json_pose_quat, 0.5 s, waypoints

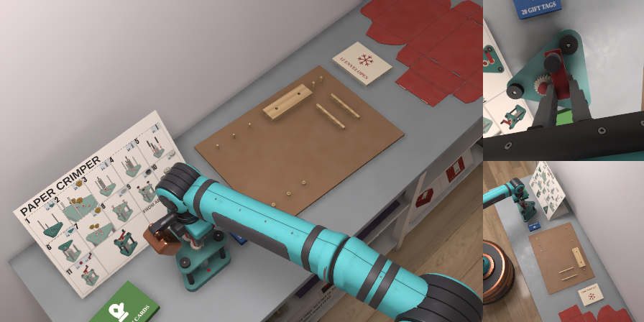R 520 337 166, 0 0 -100, -93 -36 0, 18. Camera -152 376 1403, 55 -14 -82, -34 -94 -7
{"arm": {"position": [0.520, 0.337, 0.166], "rotation": [0.001, -0.824, 0.566, -0.002], "gripper": 0.018}}

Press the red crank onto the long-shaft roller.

{"arm": {"position": [0.520, 0.336, 0.149], "rotation": [0.001, -0.824, 0.566, 0.000], "gripper": 0.000}}
